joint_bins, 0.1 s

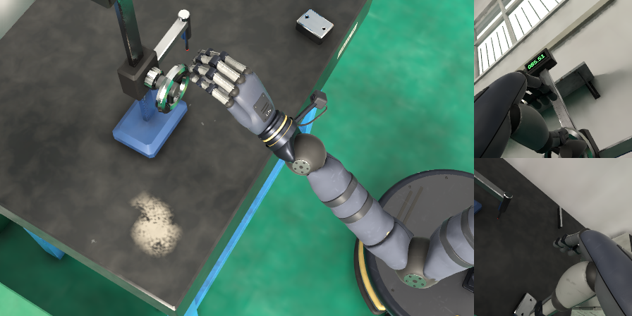R joints 101 10 -77 80 -117 93 -113, 603 32 1143, 0 0 -100, 100 0 0, 96, tips 15 -12 123, 21 106 124, 4 106 125, -13 107 122, -28 104 102. L joints 15 18 2 109 -9 -6 28, 648 296 1118, 99 -2 -15, -15 1 -99, 47, tips 15 -19 124, 21 -80 125, 4 -81 125, -12 -81 122, -28 -83 109. Torso joints 684. Camera 333 769 2018, 19 -36 -91, -86 -50 2

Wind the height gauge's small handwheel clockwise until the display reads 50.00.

128 128 128 128 128 128 128 255 128 128 128 128 128 128 128 128 128 128 128 128 128 128 128 125 124 129 125 126 134 126 134 128 129 128 128 128 128 128 128 128 128 128 128 128 128 128 128
